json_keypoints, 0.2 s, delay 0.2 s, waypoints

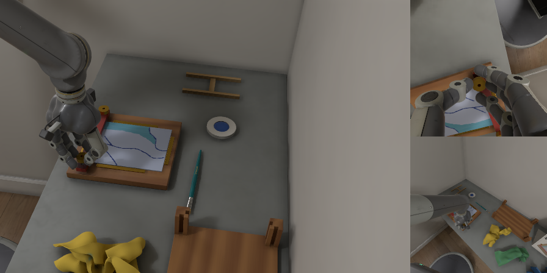R 481 -43 75, 0 0 -100, -69 72 0, 21, tips 0 -22 175, 30 0 176, 0 23 179, -30 5 177. Base. Camera 474 -864 905, 26 67 -69, 95 -30 6
{"arm": {"points": [481.1, -43.2, 194.6, 495.2, -57.8, 74.5, 466.7, -27.9, 74.7], "thumb": [0.0, -22.1, 175.3], "index": [30.3, 0.5, 175.9], "middle": [0.0, 22.5, 178.8], "ring": [-30.3, 5.3, 176.7]}, "base": [0.0, 0.0, 0.000]}

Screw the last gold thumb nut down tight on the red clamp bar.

{"arm": {"points": [480.8, -43.5, 186.5, 490.1, -52.9, 66.5, 471.3, -33.2, 66.5], "thumb": [0.0, -16.8, 173.7], "index": [30.3, 0.6, 175.8], "middle": [0.0, 14.2, 176.2], "ring": [-30.3, 5.9, 176.8]}, "base": [0.6, 0.0, -0.001]}
